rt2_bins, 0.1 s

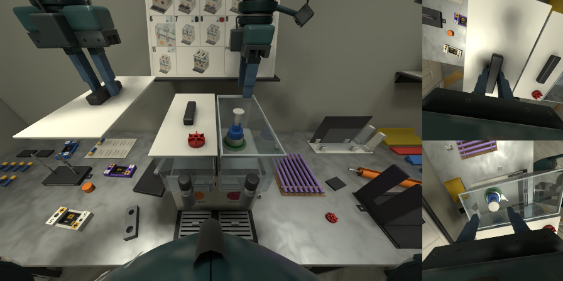R 468 -84 401, -1 0 -100, -100 0 1, 63. L 397 215 423, 0 -2 -100, 0 -100 2, 21. Base. Head 0 41. Camera 114 1 532, 75 0 -66, 0 -100 0

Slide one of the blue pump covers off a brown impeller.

0 128 128 126 127 128 128 110 128 136 128 128 128 128 254 128 128 128 128 128
